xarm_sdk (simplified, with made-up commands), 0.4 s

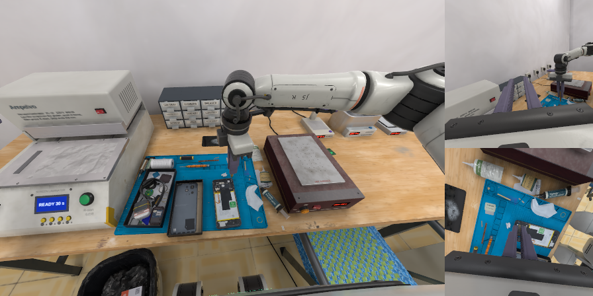R 435 -64 92, 1 0 -100, -99 -16 -1, 9. L 377 344 355, 73 -68 1, -68 -73 0, 24. Base. Head -5 46. Camera 150 -7 482, 70 -6 -72, -9 -100 0
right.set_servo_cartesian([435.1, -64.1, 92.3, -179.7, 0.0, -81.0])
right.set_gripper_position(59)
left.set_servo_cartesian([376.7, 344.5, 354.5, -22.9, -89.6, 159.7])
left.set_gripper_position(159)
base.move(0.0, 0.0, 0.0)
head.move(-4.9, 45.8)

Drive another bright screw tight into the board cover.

right.set_servo_cartesian([435.6, -63.1, 93.2, -180.0, 0.1, -79.9])
right.set_gripper_position(0)
left.set_servo_cartesian([376.9, 344.6, 354.4, -24.0, -89.7, 160.9])
